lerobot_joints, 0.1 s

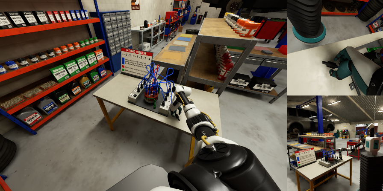R joints 27 41 54 54 -98 -94, 370 -544 37, -21 -27 -94, 23 92 -32, 21, tips 15 22 124, 15 72 125, 6 44 74, -10 40 66, -22 39 60. Torso joints 435. Base. Head -30 42. Camera 65 -48 724, 64 -37 -67, -50 -87 0
{"j1.pos": 27.4, "j2.pos": 41.5, "j3.pos": 54.4, "j4.pos": 53.5, "j5.pos": -98.3, "j6.pos": -93.8, "grip.pos": 22, "thumb_x.pos": 14.6, "thumb_y.pos": 21.5, "thumb_z.pos": 124.1, "index_x.pos": 15.3, "index_y.pos": 71.8, "index_z.pos": 125.3, "middle_x.pos": 6.2, "middle_y.pos": 43.5, "middle_z.pos": 74.2, "ring_x.pos": -9.8, "ring_y.pos": 40.2, "ring_z.pos": 66.0, "little_x.pos": -21.6, "little_y.pos": 39.3, "little_z.pos": 59.6, "t1.pos": 435.2, "forward.pos": 0.0, "left.pos": 0.0, "turn_left.pos": 0.0, "pan.pos": -29.9, "tilt.pos": 42.1}

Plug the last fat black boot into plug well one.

{"j1.pos": 28.3, "j2.pos": 40.7, "j3.pos": 51.4, "j4.pos": 52.2, "j5.pos": -96.8, "j6.pos": -95.8, "grip.pos": 22, "thumb_x.pos": 14.7, "thumb_y.pos": 21.6, "thumb_z.pos": 124.2, "index_x.pos": 15.2, "index_y.pos": 72.0, "index_z.pos": 125.4, "middle_x.pos": 6.6, "middle_y.pos": 43.7, "middle_z.pos": 73.6, "ring_x.pos": -9.8, "ring_y.pos": 40.0, "ring_z.pos": 65.2, "little_x.pos": -21.0, "little_y.pos": 38.7, "little_z.pos": 59.2, "t1.pos": 435.2, "forward.pos": 0.0, "left.pos": 0.0, "turn_left.pos": 0.0, "pan.pos": -29.9, "tilt.pos": 42.1}
